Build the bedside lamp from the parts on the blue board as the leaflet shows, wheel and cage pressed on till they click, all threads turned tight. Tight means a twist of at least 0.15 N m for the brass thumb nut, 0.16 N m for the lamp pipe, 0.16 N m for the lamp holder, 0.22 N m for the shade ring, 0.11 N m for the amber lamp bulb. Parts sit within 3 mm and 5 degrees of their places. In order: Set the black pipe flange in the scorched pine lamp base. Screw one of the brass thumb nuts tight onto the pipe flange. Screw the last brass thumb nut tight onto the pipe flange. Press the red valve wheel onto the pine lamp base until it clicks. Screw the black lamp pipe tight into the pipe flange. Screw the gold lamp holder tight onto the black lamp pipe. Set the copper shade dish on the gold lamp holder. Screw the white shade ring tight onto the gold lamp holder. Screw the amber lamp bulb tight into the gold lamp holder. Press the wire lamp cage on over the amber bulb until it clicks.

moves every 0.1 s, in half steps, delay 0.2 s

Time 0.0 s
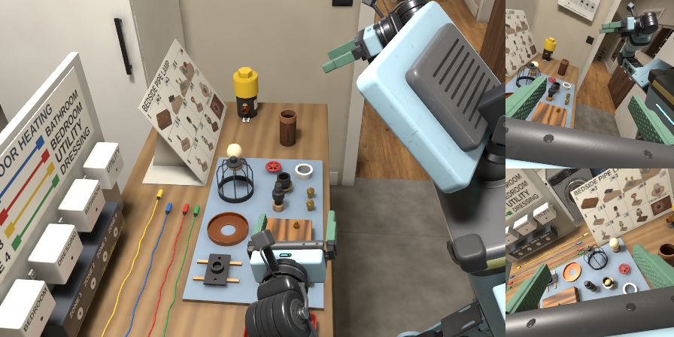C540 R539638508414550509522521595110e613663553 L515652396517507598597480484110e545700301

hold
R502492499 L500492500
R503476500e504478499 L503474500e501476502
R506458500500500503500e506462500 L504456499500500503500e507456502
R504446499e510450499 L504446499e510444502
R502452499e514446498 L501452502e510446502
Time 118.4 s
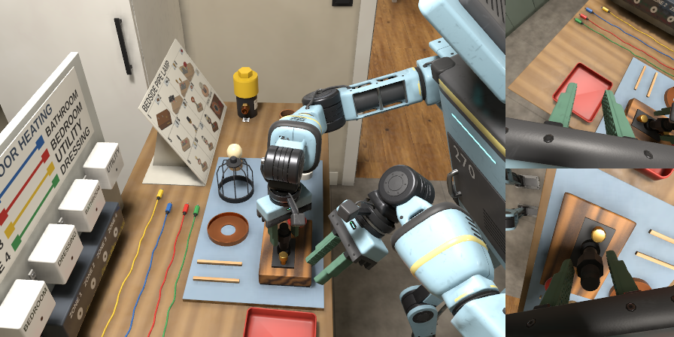C540 R511708434500600500418500442044e539668504 L522676384432571481473499596035e586649324

R498500501500392497500e497484503
R498500501500394500500
R499500498500394500500
R502500499500392500500
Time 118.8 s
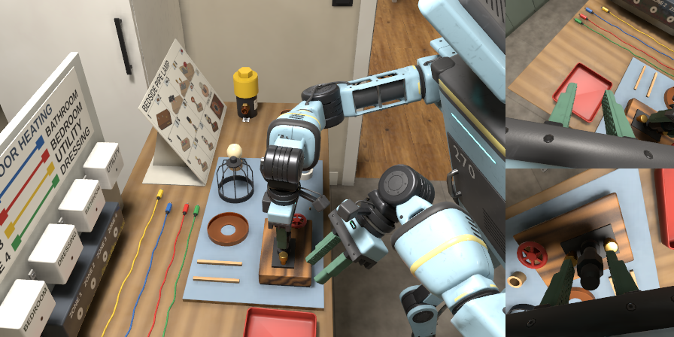C540 R511708434501600500486500401044e538665505 L522676384432571481473499596035e586649324

R500498500500392500500e497486503
R500500500500394500500
R500500500499394498500
R500500500499392498500
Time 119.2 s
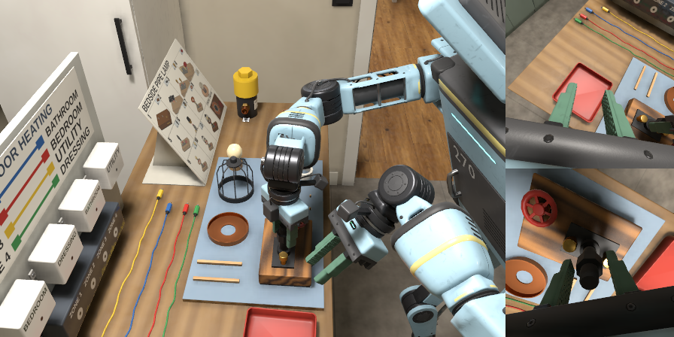C540 R511708434500600500563500422044e538663505 L522676384432571481473499596035e586649324

R500500500500392500500e498486501
R500500500500394500500
R500498500500394500500
R500502500500392500500
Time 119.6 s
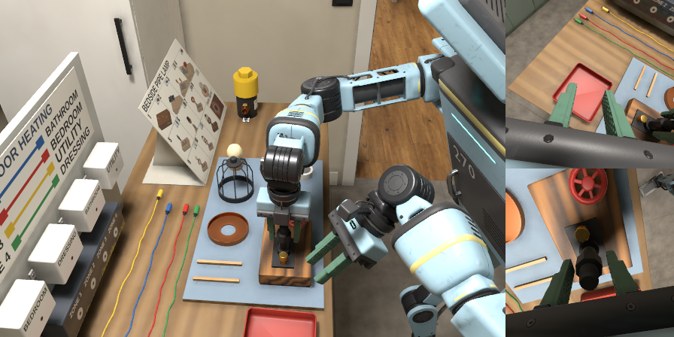C540 R511708434501600500600499502044e537660506 L522676384432571481473499596035e586649324

R500500500500392500500
R500498500500394500500e498488501
R500498500499394498500
R500500500499392498500
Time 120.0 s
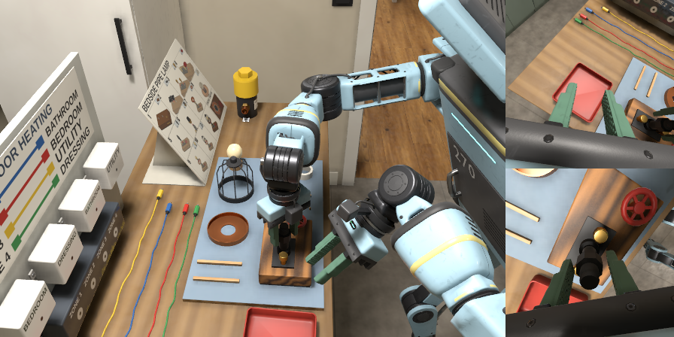C540 R512708434501600500567499574044e537659506 L522676384432571481473499596035e586649324

R500502500500392500500
R500500500500400500500e500490500
R500500500500438500500
hold
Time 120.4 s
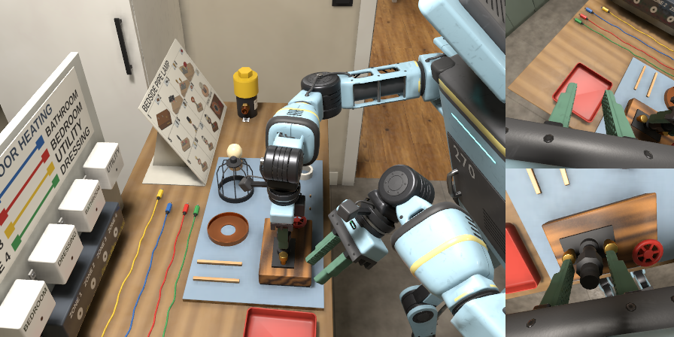C540 R512708434501600500494500600044e537657506 L522676384432571481473499596035e586649324

hold
R500498500498500501500
hold
hold
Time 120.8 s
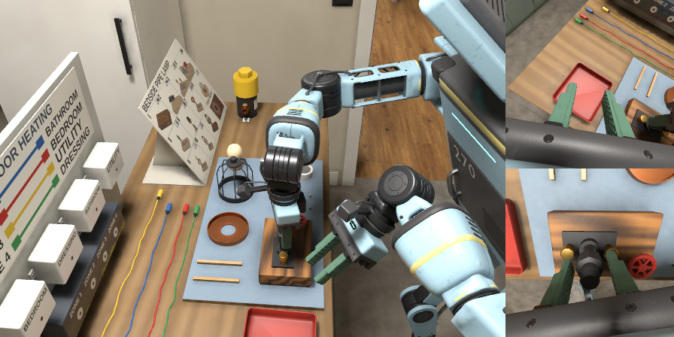C540 R512708434500600500485500599044e537657506 L522676384432571481473499596035e586649324

R500502500500532500476
R500502500502566499500
R500502500502588499500
R500500500500600500500e500504500
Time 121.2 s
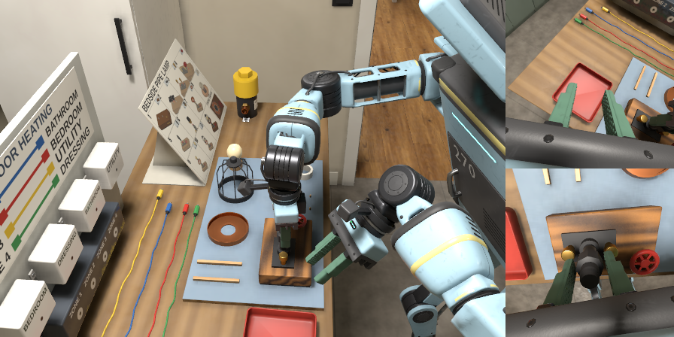C540 R512708434501600500509500600033e537658506 L522676384432571481473499596035e586649324

R500500500500606500500
R500502500500608500500
R500502500500608500500e500502500
R500502500500608500500
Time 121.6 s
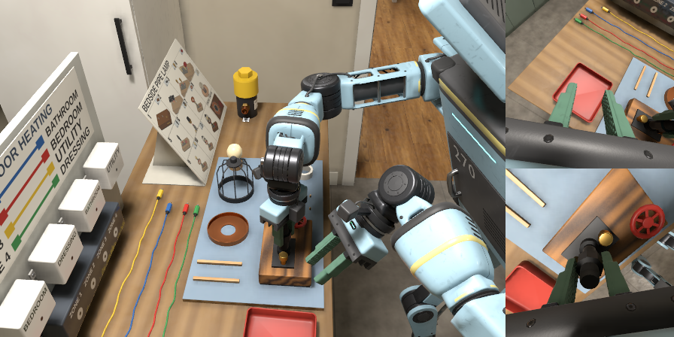C540 R511708434501600500577500564032e537659506 L522676384432571481473499596035e586649324

R501502502502606499500
R501502502502606499500
R501502502502608499500
R501502502502608499500
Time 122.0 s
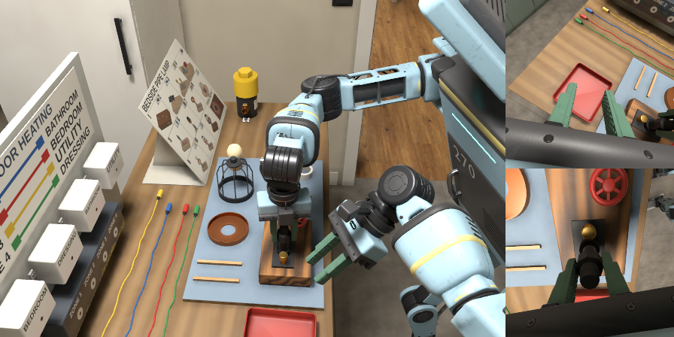C540 R511708434501600499599499489032e537661506 L522676384432571481473499596035e586649324

R501502502502608499500e500504497
R501502502502608499500
R503502500502606499500
R503502500502606499500
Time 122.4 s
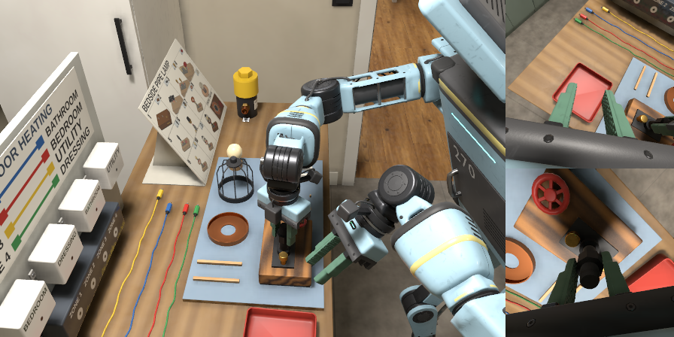C540 R511708434500600499567499426032e538662506 L522676384432571481473499596035e586649324

R503502500502608499500
R503502500502608499500e502506496
R503502500502606499500
R504502499502606499500
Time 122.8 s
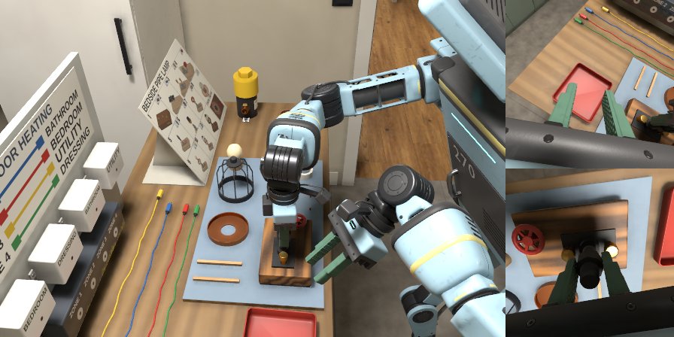C540 R511708434500600499482499402032e538665505 L522676385432571481473499596035e586649324

R504502499502608499500
R504502499502608499500e502512493
R504502499500606497500
R503502497500600497500
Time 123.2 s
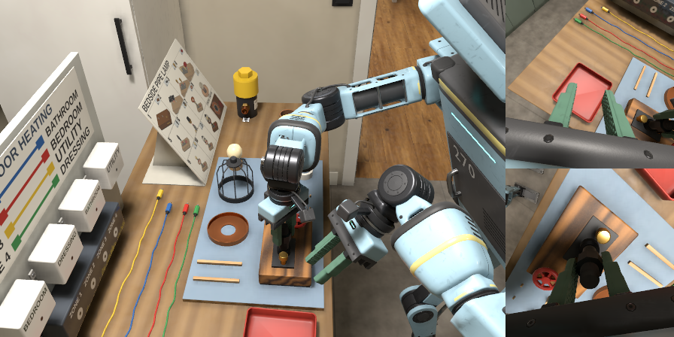C540 R511708434500600500416499445032e539668504 L522676385432571481473499596035e586649324

R503502497500562497500
R503502497500522497500
hold
hold
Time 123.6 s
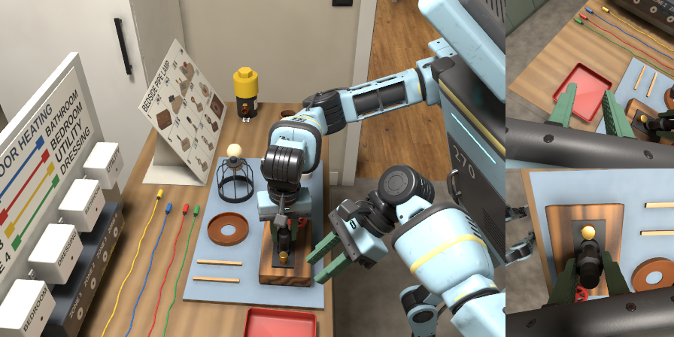C540 R511708434500600500400500490032e539670503 L522676385432571481473499596035e586649324

R503500497500466497512
R503500497500432497500e497486503
R503500497500410497500
R503500497500396497500
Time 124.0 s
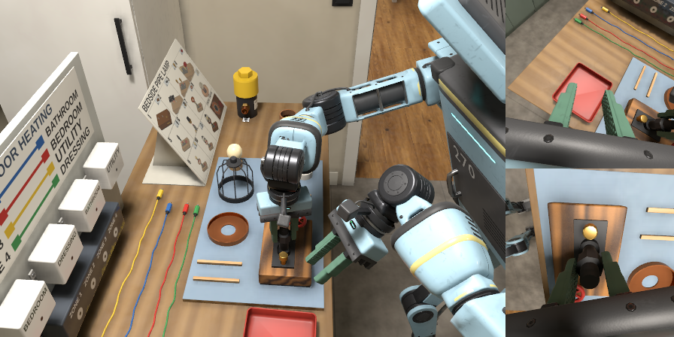C540 R511708434500600500405500467032e539669504 L522676385432571481473499596035e586649324

R502500499500390497500
R498498501499392498500e497482505
R498500501500392500500
R500500500500392500500
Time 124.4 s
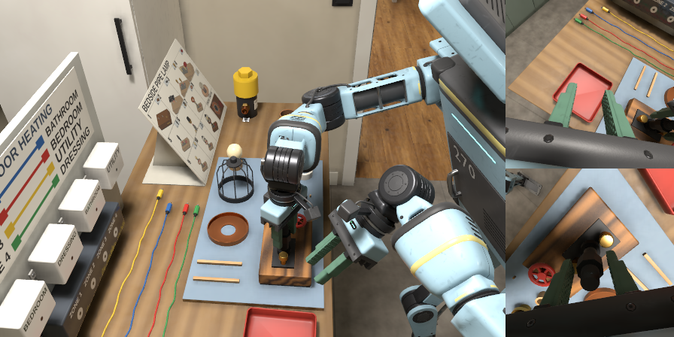C540 R512708434501600500457500410044e538666505 L522676384432571481473499596035e586649324

R502502499499392498500
R500498500499392498500
R500498500500392500500e497484503
R500500500500392500500
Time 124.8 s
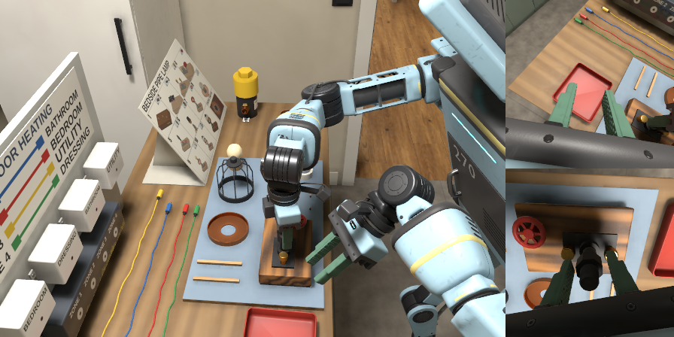C540 R512708434501600500537499407044e538664505 L522676384432571481473499596035e586649324

R500500500500392500500
R500500500500392500500
R500500500499392498500e497488503
R500500500499392498500
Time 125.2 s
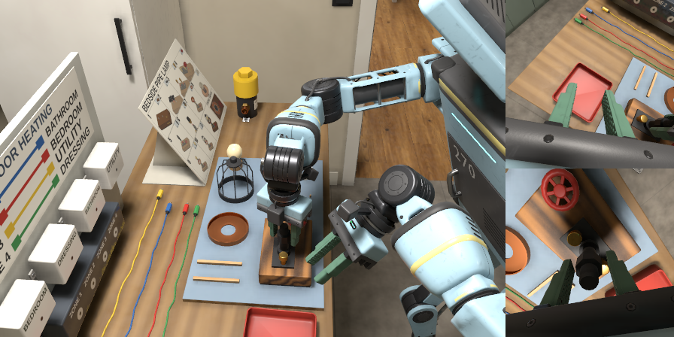C540 R512708434501600500593500464044e538662505 L522676384432571481473499596035e586649324

R500500500498392501500
R500500500498392501500
R498500501500394500500
R500500500500394500500e500488500
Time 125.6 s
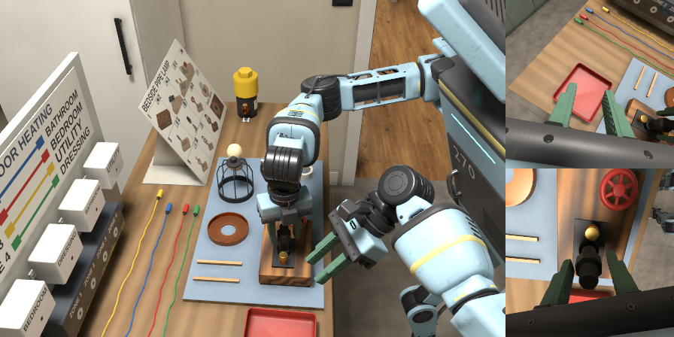C540 R512708434501600500594500534044e537660506 L522676384432571481473499596035e586649324

R500500500500392500500
R500498500500392500500
R500502500500392500500
R500500500500400500500
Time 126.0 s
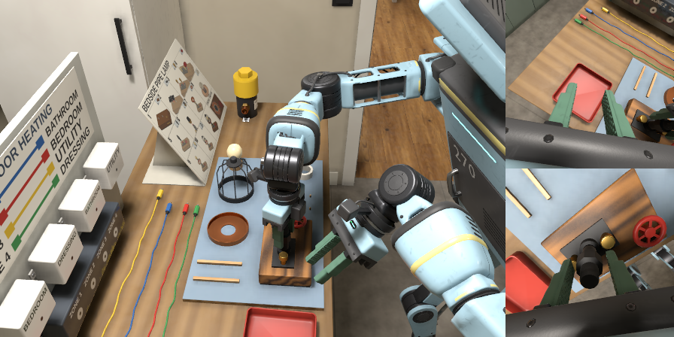C540 R512708434501600500530500595044e537658506 L522676384432571481473499596035e586649324

R500500500500438500500
R500500500499478498500
hold
R500500500500500500500
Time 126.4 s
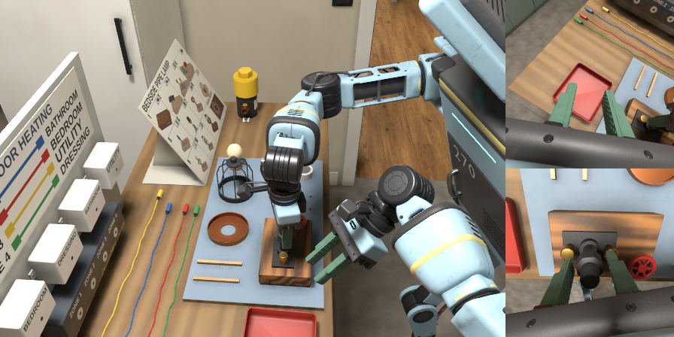C540 R512708434501600500482500598044e537658506 L522676384432571481473499596035e586649324

R500500500500506500476e498492501
R500500500500532500500
R500502500501562502500
R500502500501588502500
